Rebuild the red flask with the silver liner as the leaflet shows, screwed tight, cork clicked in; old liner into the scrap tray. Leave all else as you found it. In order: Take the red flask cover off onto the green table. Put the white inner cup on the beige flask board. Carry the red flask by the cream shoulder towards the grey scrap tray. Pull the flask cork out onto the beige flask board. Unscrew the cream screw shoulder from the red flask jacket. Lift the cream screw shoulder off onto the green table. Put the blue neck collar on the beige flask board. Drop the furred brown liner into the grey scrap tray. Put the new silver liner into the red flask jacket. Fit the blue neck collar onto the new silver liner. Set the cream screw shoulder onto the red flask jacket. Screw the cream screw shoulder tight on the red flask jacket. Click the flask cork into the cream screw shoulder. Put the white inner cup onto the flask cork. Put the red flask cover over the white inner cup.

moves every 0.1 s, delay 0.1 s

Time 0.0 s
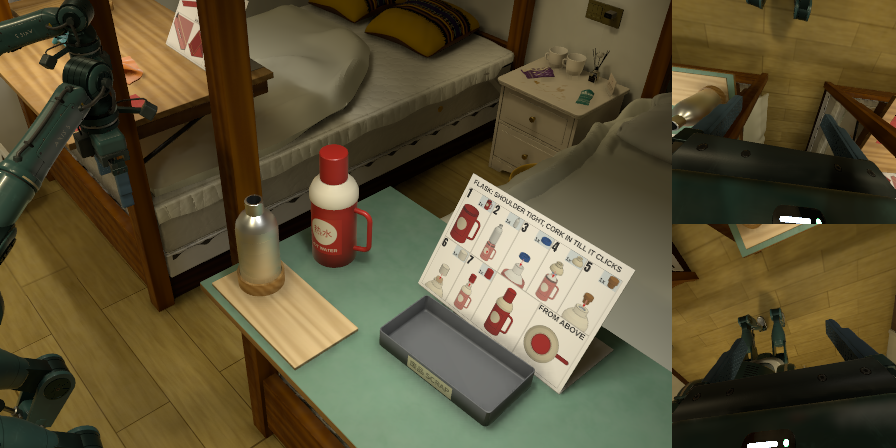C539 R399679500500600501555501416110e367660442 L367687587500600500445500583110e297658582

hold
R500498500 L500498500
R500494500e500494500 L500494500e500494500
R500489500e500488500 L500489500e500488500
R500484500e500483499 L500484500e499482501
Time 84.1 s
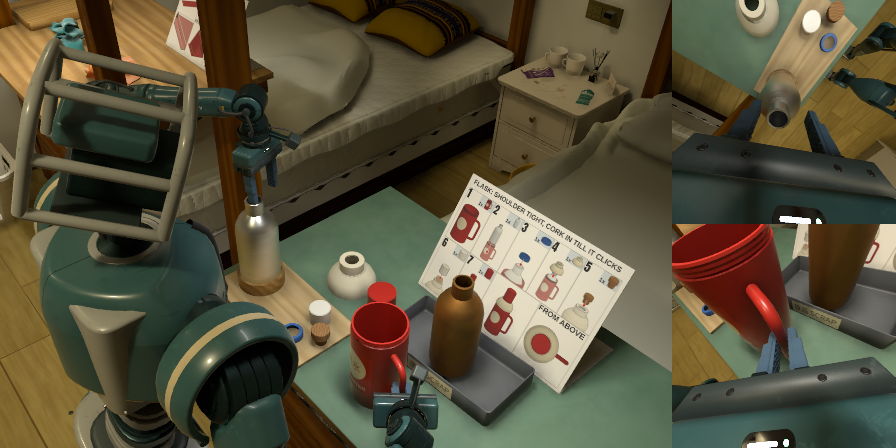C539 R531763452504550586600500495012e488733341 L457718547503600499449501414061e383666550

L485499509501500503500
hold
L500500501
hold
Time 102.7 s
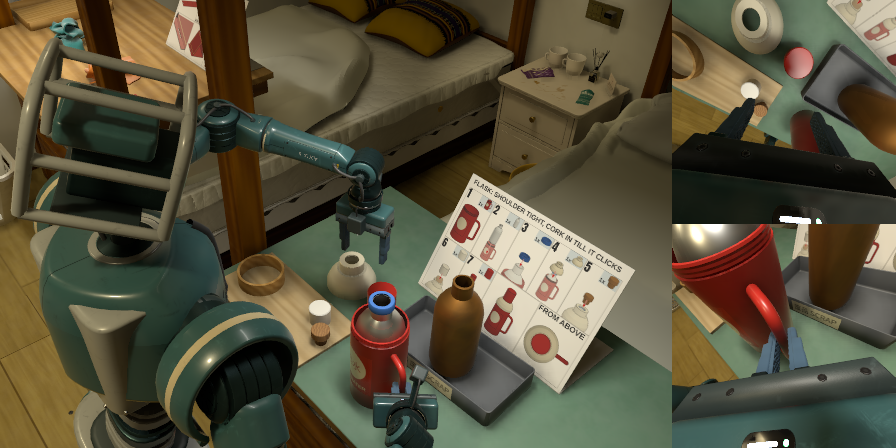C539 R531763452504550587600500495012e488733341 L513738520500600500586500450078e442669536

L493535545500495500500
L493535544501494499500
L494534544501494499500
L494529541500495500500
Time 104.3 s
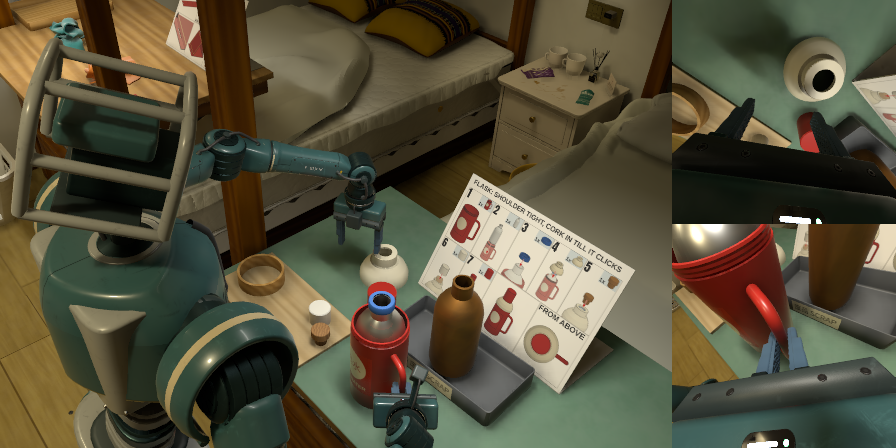C539 R531763452504550587600500495012e488733341 L513761553500600500592500461078e443685535

hold
hold
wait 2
L505500501504503498500
L510501502508506495500
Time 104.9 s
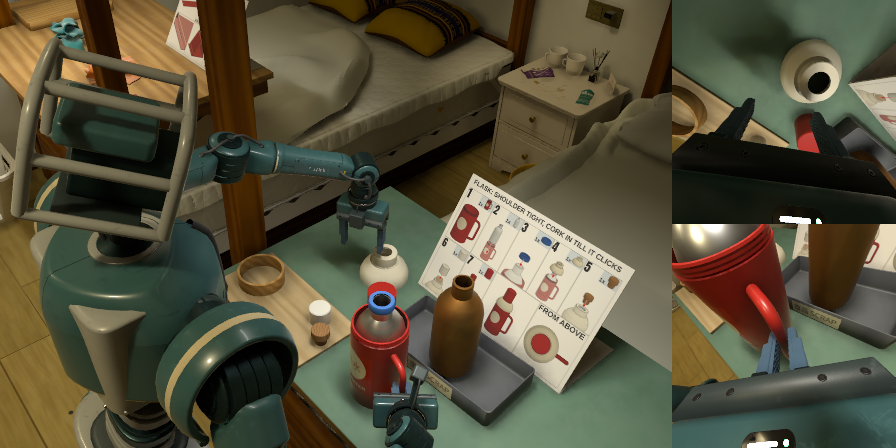C539 R531763452504550587600500495012e488733341 L514761553500600501592500461078e445686533

L515501502511508494500
L517501503513509493500
L519501503514510492500
L518501503513510491500
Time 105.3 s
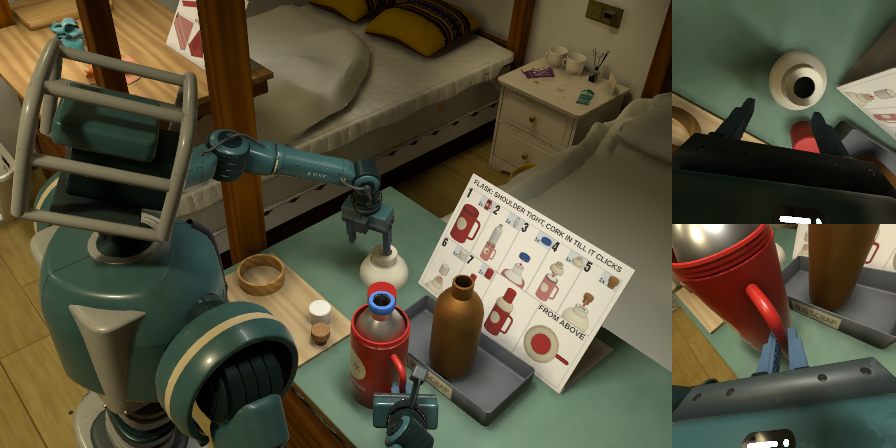C539 R531763452504550587600500495012e488733341 L520761554508598515587500451078e445684533

L515500501511508492500e502494501
L511500501508506494500
L507500500
L502500500501501499500
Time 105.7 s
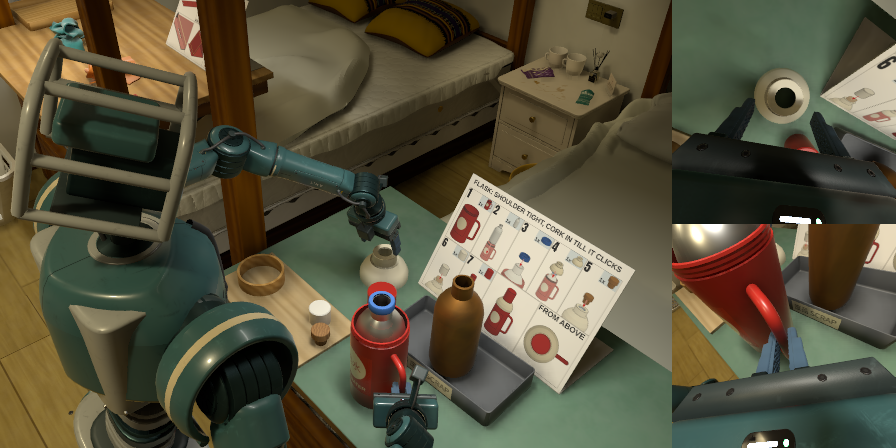C539 R531763452504550587600500495012e488733341 L526762555522593529581500441078e445682533

hold
hold
hold
L503513505
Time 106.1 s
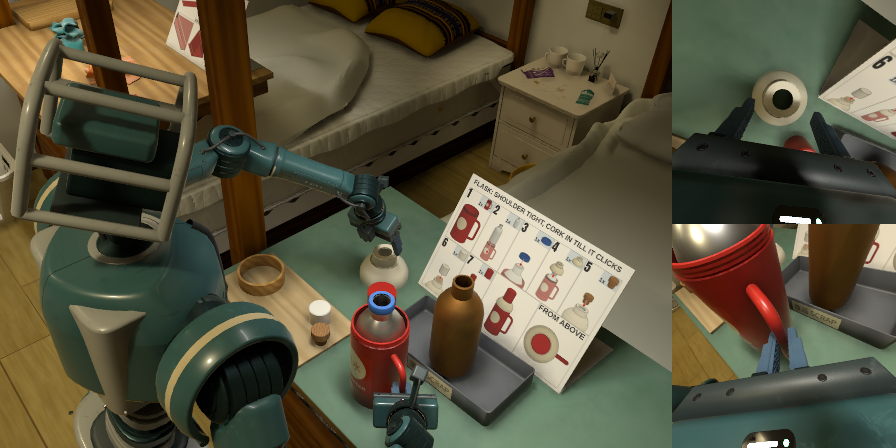C539 R531763452504550587600500495012e488733341 L527762555523593530580500440078e445682533

L506526509
L507531509
L506525508501500500460
L503517506501500500460
